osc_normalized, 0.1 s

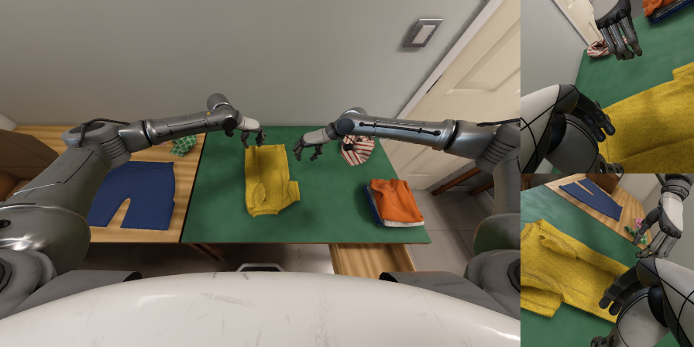R 599 -196 912, 0 2 -100, 18 98 2, 37, tips 14 25 134, 25 77 136, 6 77 135, -11 77 132. L 666 33 922, 0 1 -100, -35 94 1, 37, tips 14 -25 134, 25 -77 135, 6 -77 135, -11 -77 132. Base. Head 0 56. Camera 128 -1 1496, 55 0 -83, 0 -100 0

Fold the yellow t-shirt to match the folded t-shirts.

[0.042, -0.026, 0.001, 0.000, 0.000, 0.000, 0.30, 0.000, 0.000, 0.000, 0.000, 0.000, 0.000, 0.000, 0.000, 0.000, 0.000, 0.000, 0.000, -0.015, 0.018, 0.005, 0.000, 0.000, 0.000, 0.30, 0.000, 0.000, 0.000, 0.000, 0.000, 0.000, 0.000, 0.000, 0.000, 0.000, 0.000, 0.000, 0.000, 0.000, 0.000, 0.000, 0.000]
